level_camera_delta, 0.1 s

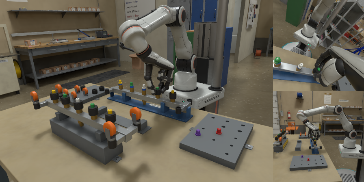R 82 295 841, 0 100 1, 85 0 53, 22, tips 20 46 176, 33 89 178, 9 89 177, -14 60 80, -31 60 72. Base. Camera 402, -2 33 94, 100 5 0

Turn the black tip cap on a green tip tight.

R501500500499507499485t502513496i500494498m500494498r500500500l501500500 B500500500
